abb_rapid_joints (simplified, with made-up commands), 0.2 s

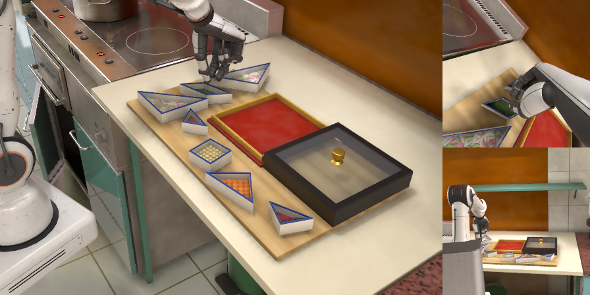R joints 9 8 106 0 39 -27, 647 -52 81, -7 0 -100, 100 1 -7, 12, tips 21 50 176, 33 83 178, 9 83 178, -14 57 94, -31 55 85. Torso joints 453. Base. Camera -262 -807 709, 63 50 -59, 62 -78 1
MoveAbsJ [9.2,7.7,106.3,-0.1,39.2,-26.6], v10, fine, tool0;
g_MoveTo 12.0;
Set_thumb [21.1,49.9,176.2];
Set_index [33.2,83.0,177.6];
Set_middle [8.6,83.5,177.9];
Set_ring [-14.3,57.2,94.1];
Set_little [-30.6,55.4,84.9];
Set_torso [452.7];
Set_base [0.0,0.0,0.0];

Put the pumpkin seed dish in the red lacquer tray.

MoveAbsJ [8.8,7.7,106.8,-0.1,38.5,-26.1], v30, fine, tool0;
g_MoveTo 12.2;
Set_thumb [21.7,49.1,176.8];
Set_index [33.5,83.2,177.3];
Set_middle [8.6,83.6,178.0];
Set_ring [-14.4,57.2,94.2];
Set_little [-29.4,55.1,84.5];
Set_base [-0.3,-0.1,0.0];
